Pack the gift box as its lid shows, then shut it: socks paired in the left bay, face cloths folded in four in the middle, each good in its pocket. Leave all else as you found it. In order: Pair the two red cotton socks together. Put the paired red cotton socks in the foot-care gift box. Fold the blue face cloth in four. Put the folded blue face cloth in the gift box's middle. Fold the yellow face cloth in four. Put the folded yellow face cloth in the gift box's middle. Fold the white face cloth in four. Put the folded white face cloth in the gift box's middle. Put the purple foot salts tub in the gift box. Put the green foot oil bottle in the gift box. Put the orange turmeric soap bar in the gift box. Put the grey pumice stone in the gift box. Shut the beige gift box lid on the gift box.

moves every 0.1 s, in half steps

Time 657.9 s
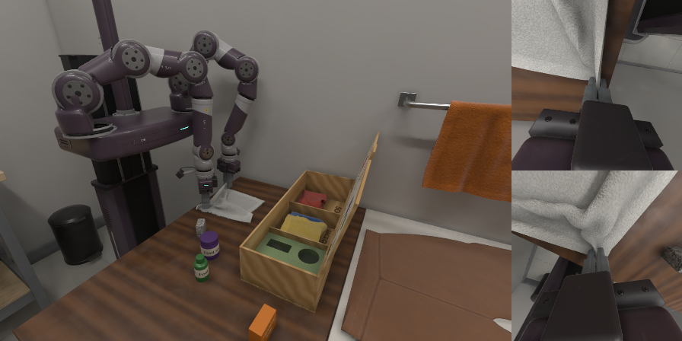C523 R447623455495600497528499404005e447497455 L464623497491600500414492550007e490499494

Re485508492
Re485504492
Re485504492
Re485504492
Re482504491
Re482504491
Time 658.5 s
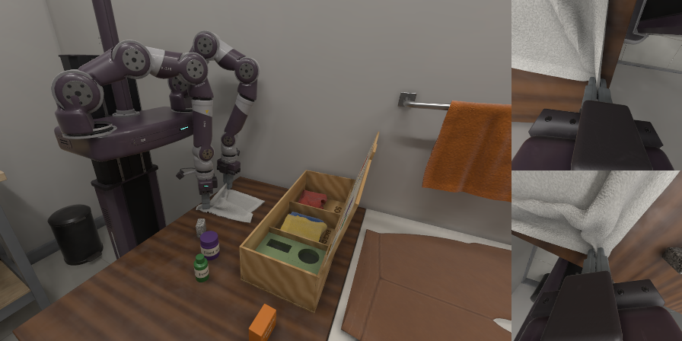C523 R447624455495600498528499404005e447497455 L464624497491600500414492550007e490500494

R499500498498500501515 L498498501500500500512
L493498504
R499500498500500500525 L489496506500500500513
Re483502489 L485496506
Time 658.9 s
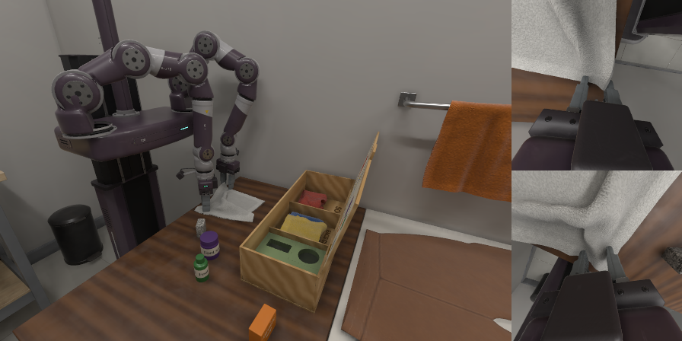C523 R447624455495600497528499404036e447498454 L463624497491600500414492550032e490500495

R498498496499500498515 L485498506502500499512
L485498506
L485496506
R497500499
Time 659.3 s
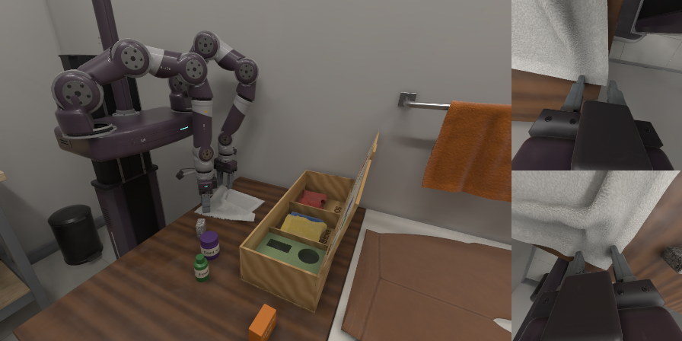C523 R447624454495600497528499404051e447497454 L460623499491600501414492550044e489501497

Re481502494 L496498502
hold
hold
R497484499500500500500 L497484499
